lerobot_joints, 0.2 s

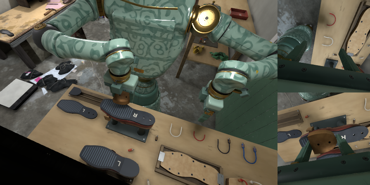R joints 94 10 -82 100 130 -121 -49, 410 17 1040, 0 1 -100, 1 100 1, 64. L joints 46 77 -36 134 129 -123 3, 336 339 1006, 0 0 -100, 100 -2 0, 88. Torso joints 341. Base. Camera 686 163 1498, -56 -16 -81, -32 95 3
{"right_j1.pos": 93.9, "right_j2.pos": 10.2, "right_j3.pos": -81.8, "right_j4.pos": 99.5, "right_j5.pos": 129.6, "right_j6.pos": -120.8, "right_j7.pos": -48.9, "right_grip.pos": 58, "left_j1.pos": 46.3, "left_j2.pos": 77.5, "left_j3.pos": -36.4, "left_j4.pos": 133.9, "left_j5.pos": 128.5, "left_j6.pos": -123.5, "left_j7.pos": 3.2, "left_grip.pos": 80, "t1.pos": 340.6, "forward.pos": 0.0, "left.pos": 0.0, "turn_left.pos": 0.0}

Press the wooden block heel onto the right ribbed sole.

{"right_j1.pos": 92.7, "right_j2.pos": 0.9, "right_j3.pos": -81.6, "right_j4.pos": 87.7, "right_j5.pos": 126.2, "right_j6.pos": -120.0, "right_j7.pos": -52.2, "right_grip.pos": 49, "left_j1.pos": 46.2, "left_j2.pos": 77.5, "left_j3.pos": -36.3, "left_j4.pos": 133.8, "left_j5.pos": 128.5, "left_j6.pos": -123.4, "left_j7.pos": 3.1, "left_grip.pos": 80, "t1.pos": 340.7, "forward.pos": 0.1, "left.pos": 0.1, "turn_left.pos": 0.0}
